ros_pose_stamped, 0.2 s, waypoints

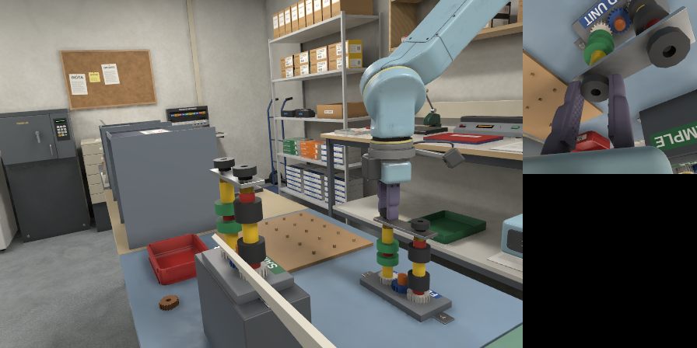R 560 -74 145, 0 0 -100, 40 92 0, 25. Camera 981 324 344, -42 -88 -22, -89 45 -8
pose: {position: {x: 0.5598, y: -0.0736, z: 0.1445}, orientation: {x: -0.203, y: -0.979, z: -0.001, w: 0.000}}
gripper: {position: 0.0247}

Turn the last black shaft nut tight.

pose: {position: {x: 0.5643, y: -0.0778, z: 0.1435}, orientation: {x: -0.430, y: -0.903, z: -0.004, w: 0.004}}
gripper: {position: 0.0171}
